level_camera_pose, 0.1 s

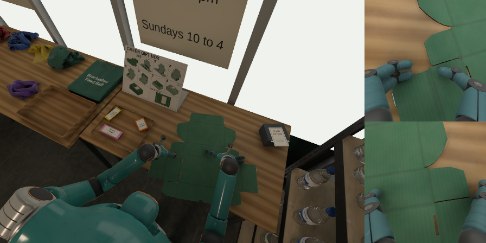R 241 897 389, 14 81 57, 97 1 -25, 126, tips 0 -95 133, 12 102 130, -12 102 130. L -68 894 407, 30 86 42, 88 -8 -47, 46, tips 0 32 130, 12 -31 130, -12 -31 131. Base. Camera 904, 1 83 56, 100 -2 0
R560724347514581557597501475126t500500500i500500500m500500500 L483724352530586542588492453046t500500500i500500500m500500500 B500500500

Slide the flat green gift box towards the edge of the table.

R557725340516583554595503468126i500500501m500493506 L480724349529586541588492454047t500501501i500499500m500497502
